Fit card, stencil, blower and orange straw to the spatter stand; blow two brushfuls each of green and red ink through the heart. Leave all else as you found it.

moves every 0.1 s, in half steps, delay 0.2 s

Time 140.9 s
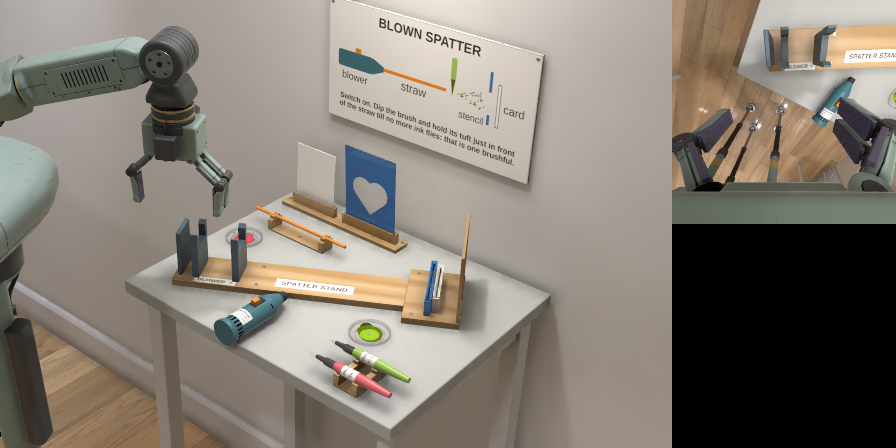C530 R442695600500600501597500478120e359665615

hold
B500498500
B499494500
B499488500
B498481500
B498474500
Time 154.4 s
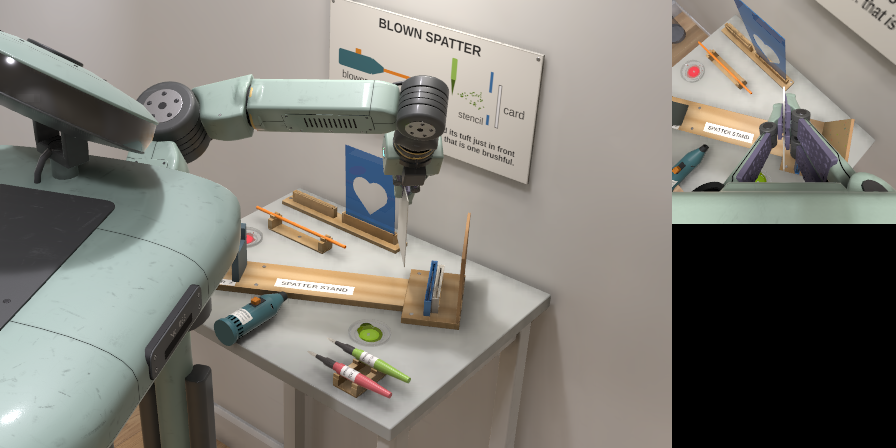C530 R532695611499582557600500502000e443657592

R547520471500520500500e535530508
R524526485500510500500e514518506
R506518497
hold
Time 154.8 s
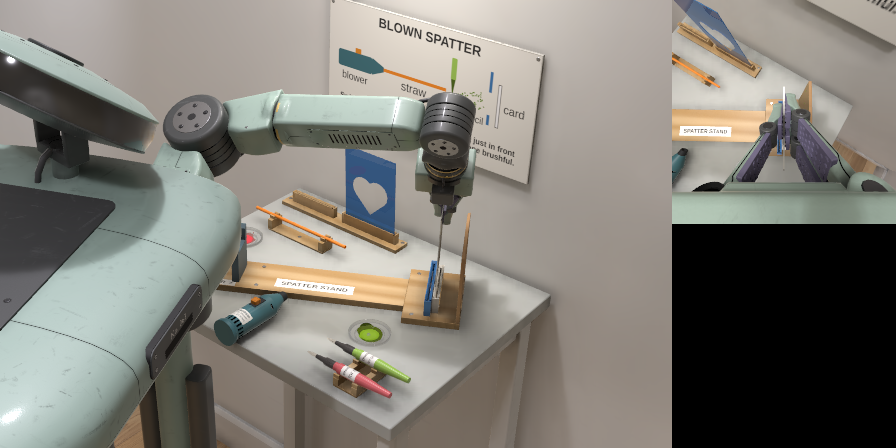C530 R545697602510583555598500482000e454662592

hold
hold
R499510501499500499500
R499522501
R499530501
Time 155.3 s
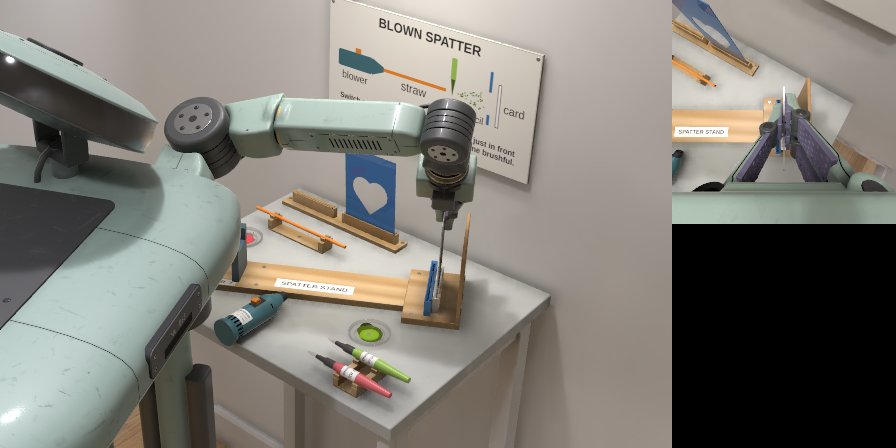C530 R546699602510583555598500482000e454664593

R500532500
R500530500
R500528500
R500518500
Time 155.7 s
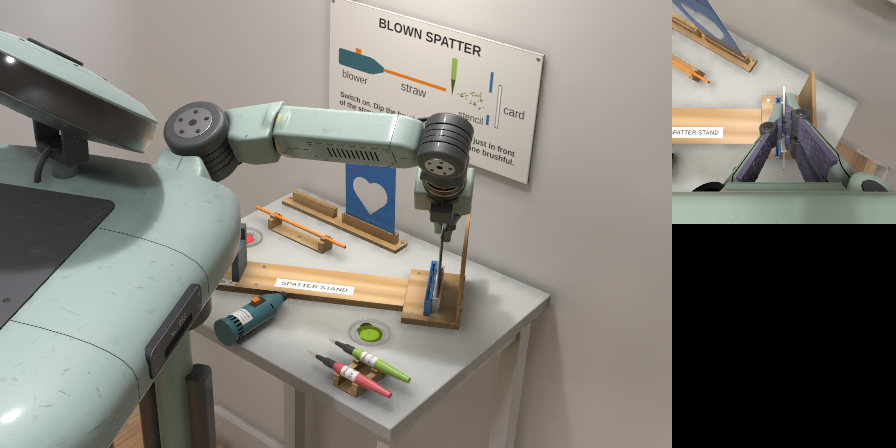C530 R545705602511583555598500482000e453666594

hold
hold
R500502500500500500510
hold
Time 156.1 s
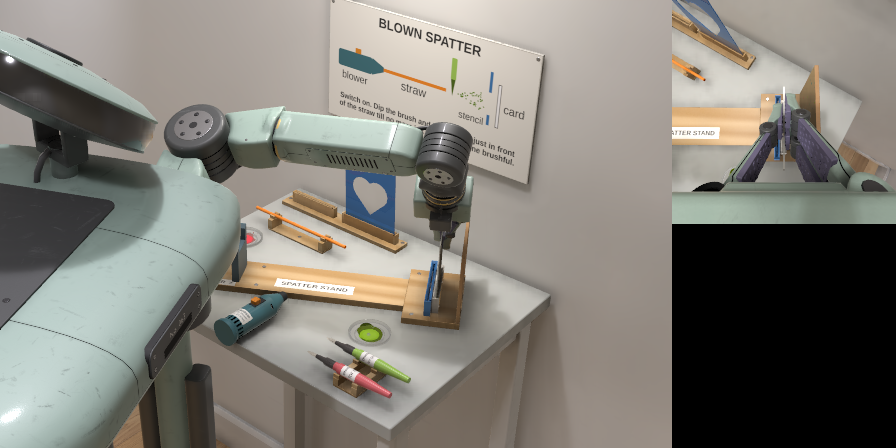C530 R545708602511583555598499482000e453668595

hold
R500500500
hold
hold
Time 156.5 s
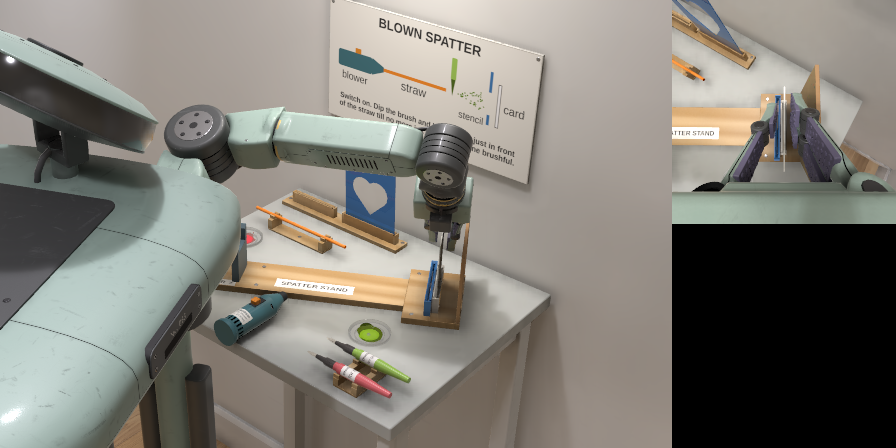C530 R545708602511583555598499482016e453668595

R500470494
R497442491500500500514
R493428496501494499500
R489434508503486500500
R480444536506470503500
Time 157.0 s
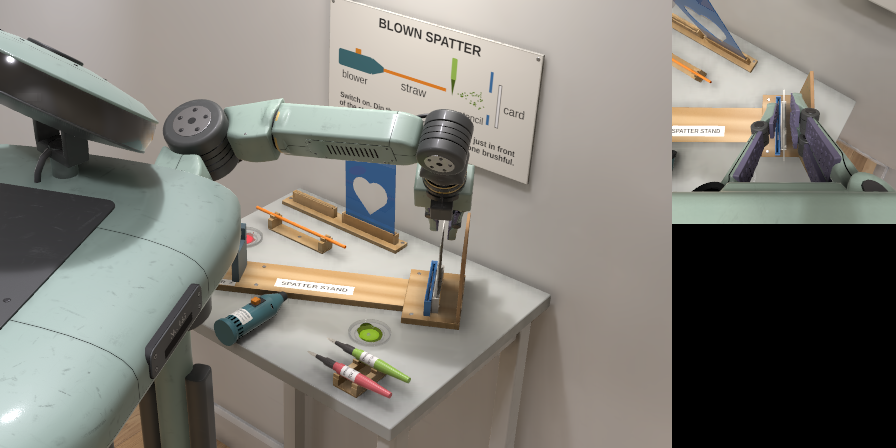C530 R545701601511583555598499482017e453665594

R468448562508454503500
R459460579510444502500
R455468586513442502500
R452478594514440503500
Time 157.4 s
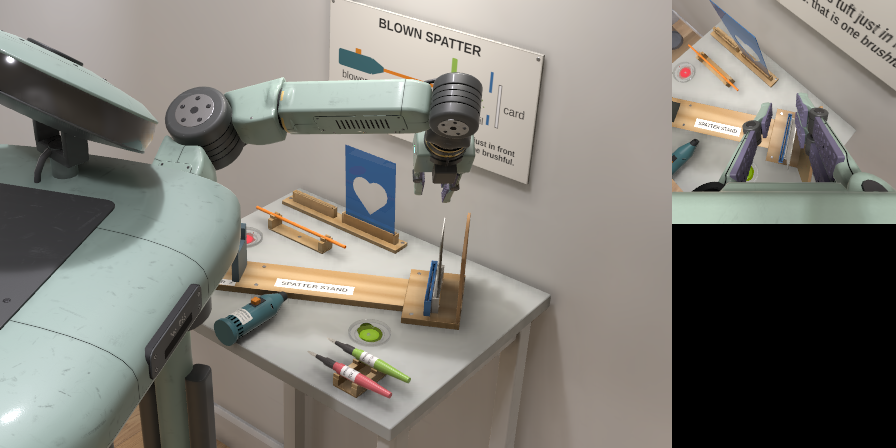C530 R540689610495581559600501507030e455658590

R453486595514440503500
R452492597511440503500e537494481
R453496593511444503500e543492475
R458496583513452502500e547498480
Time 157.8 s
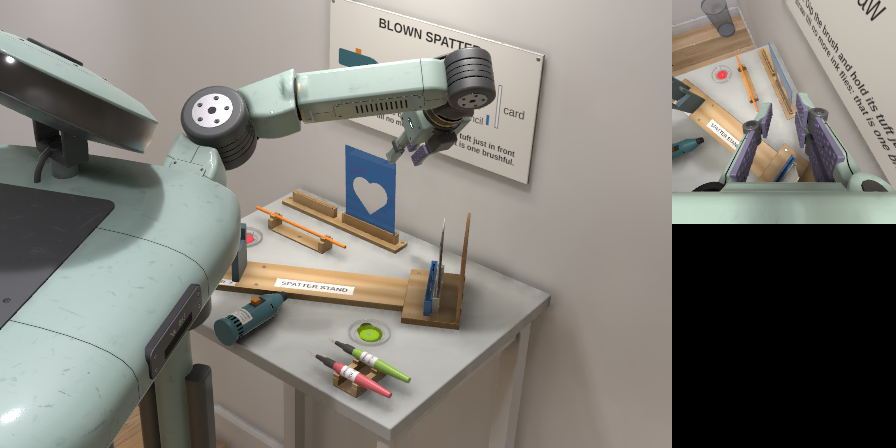C530 R530685630468575557587500549030e460657587

R466506566510462502500e541512488
R477520542507478502500e521514499
R487532524504490501500
R494526511
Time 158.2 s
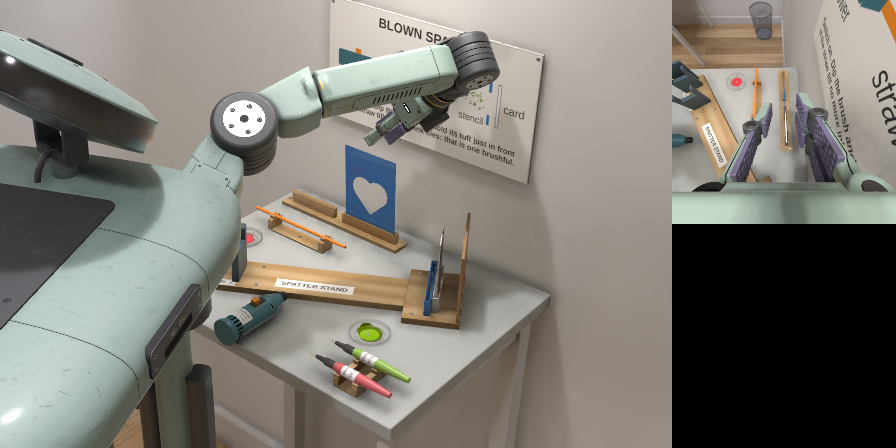C530 R522685645449571548567498574030e469657583

hold
hold
hold
R496518504
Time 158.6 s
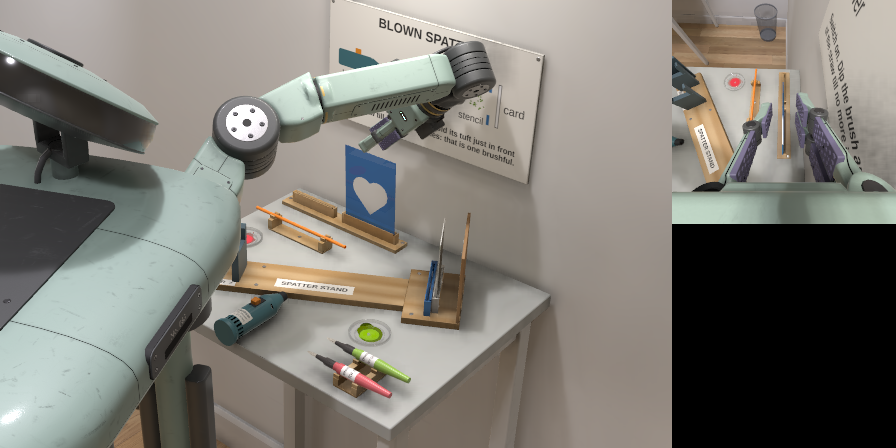C530 R520689647448570548565497576030e470659584

R491536508
R490544510
R493538507
R496524504
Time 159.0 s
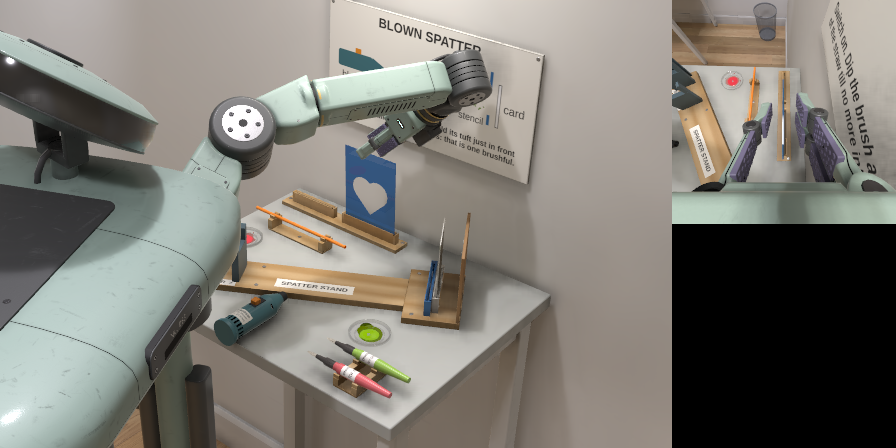C530 R519694648448570548565497576030e468660585

hold
R500500500500500497500
R500500500500500497470
R500500500500500500500
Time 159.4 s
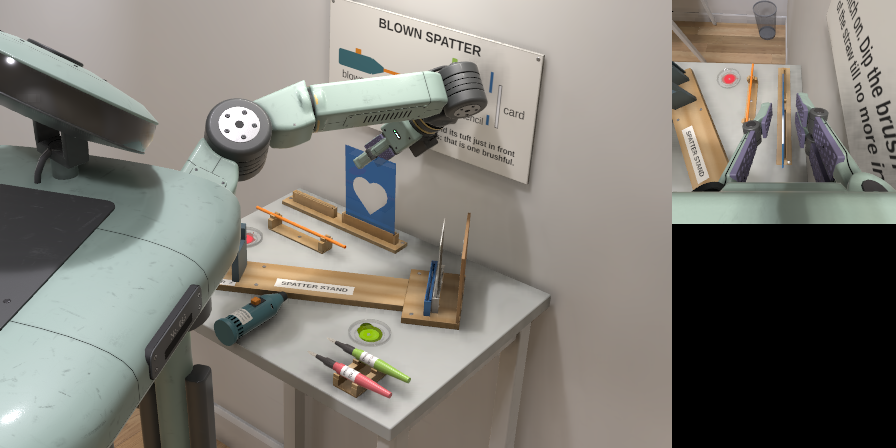C530 R518698649448570548565497576030e466661587

hold
hold
hold
hold
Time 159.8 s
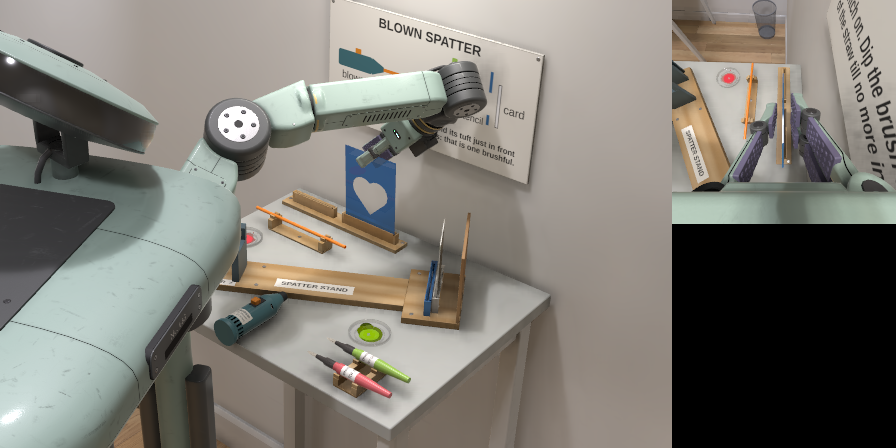C530 R518698649448571548565497576013e466661587

hold
hold
R500476500
R500452497500502500500
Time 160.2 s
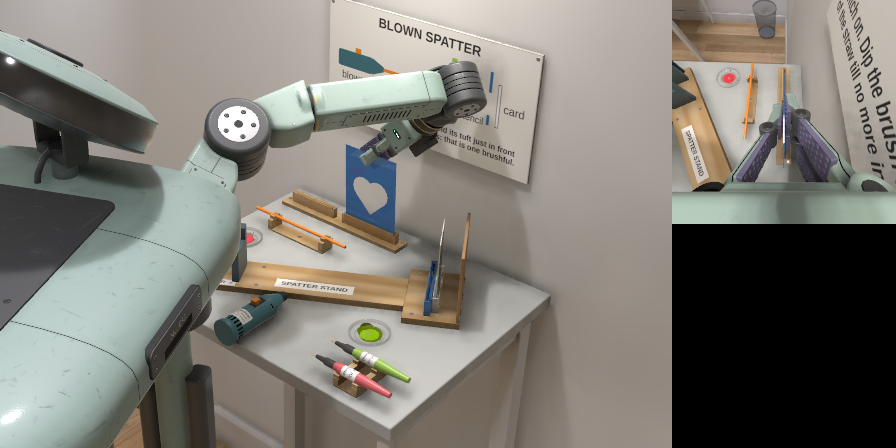C530 R518698649448571548565496576001e466661587

R505446485500508500500
R510460470500516500500
R521470447500528503500e466476499
R530474424500540503500e456484509
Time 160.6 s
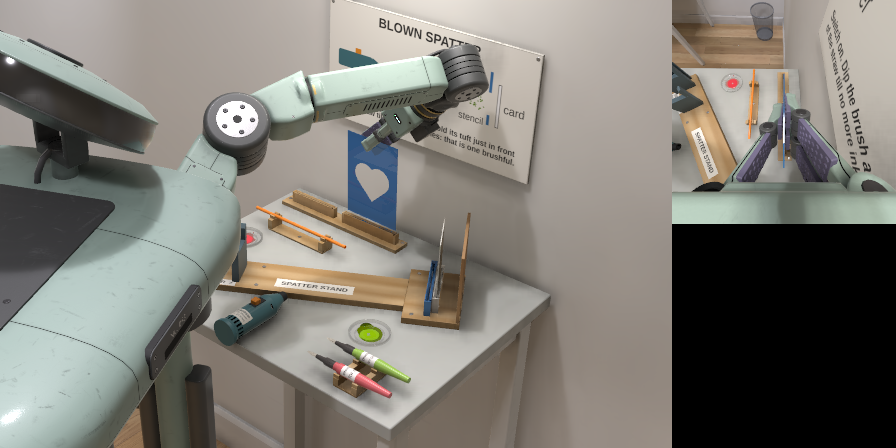C530 R519690648449571549567496574000e466658585

R535476410499548501500e453490512
R540478403499554501500e459492509
R544480402499556501500e469494505
R544484402497556503500e477494502
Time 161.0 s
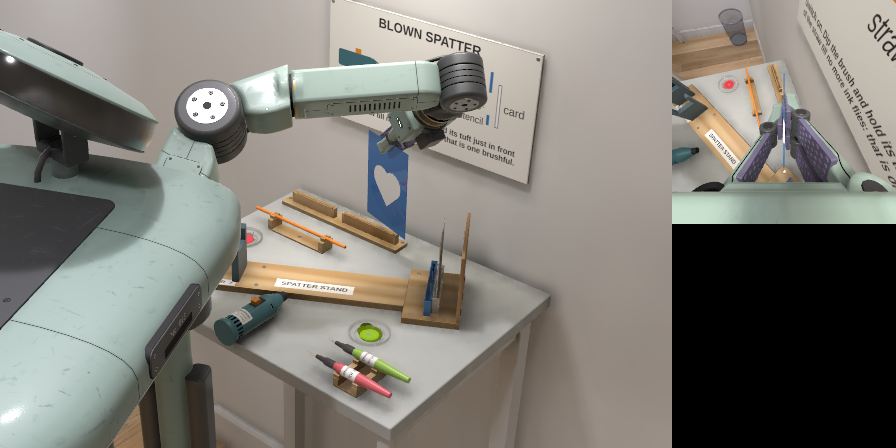C530 R525684631467570563587497549000e458654586

R544490407497554503500e482494501
R544496410497556503500e484496501
R542508420499552501500e488512511
R538522436499546501500e500538525
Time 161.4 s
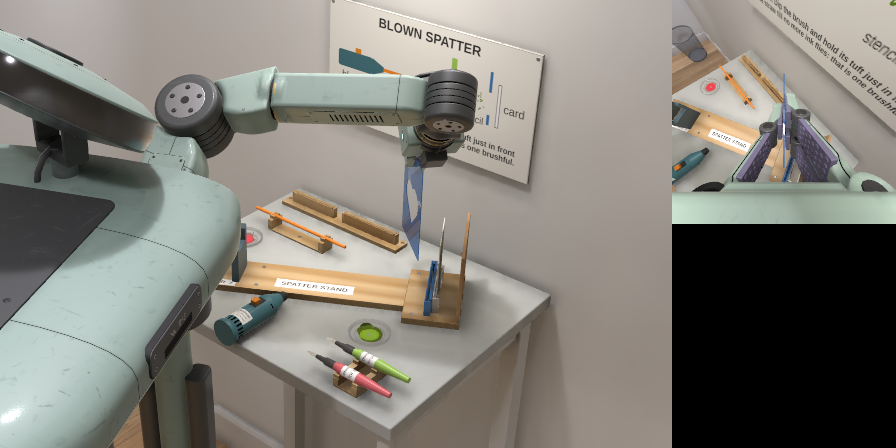C530 R535681611493570571599499511000e452652587

R526534461499532501500e504542527
R513538485499516501500e501530518
R504524496
hold
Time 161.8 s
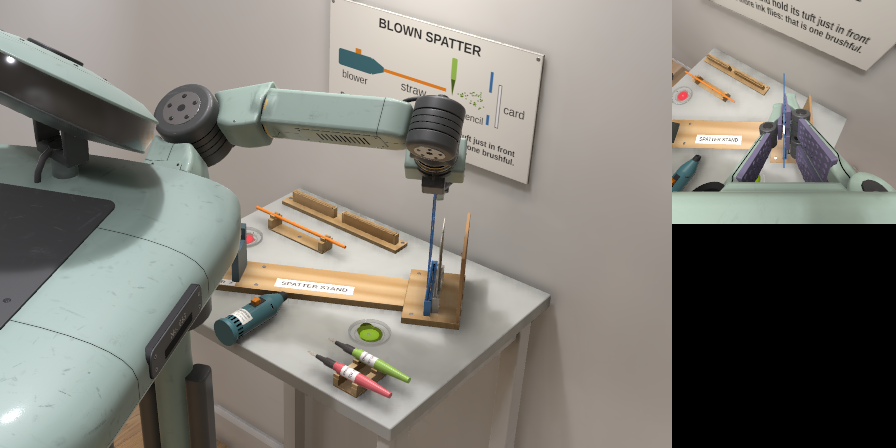C530 R541686600512570570598500483000e451657590

hold
hold
R501510501
R504522501499500499500
R504530501
